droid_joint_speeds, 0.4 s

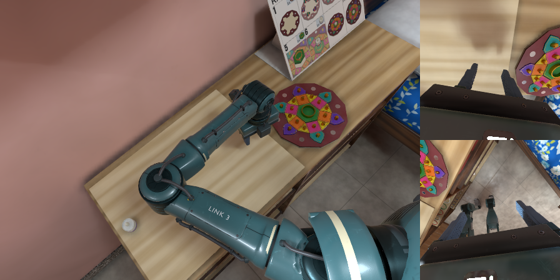R joints 106 52 -88 120 -75 97 -111, 371 -190 1053, 0 0 -100, 0 -100 0, 110. L joints 84 63 -91 112 85 -84 74, 420 281 910, 1 -1 -100, 42 -91 2, 54. Torso joints 388. Base. Camera 45 357 1668, 44 8 -89, -5 -99 -11

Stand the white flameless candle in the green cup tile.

[0.00, 0.00, 0.00, 0.00, 0.00, 0.00, 0.00, 0.00, -0.09, 0.73, 0.05, 0.21, 0.01, 0.06, -0.56, 0.51, 0.000, 0.000, 0.000, 0.000]
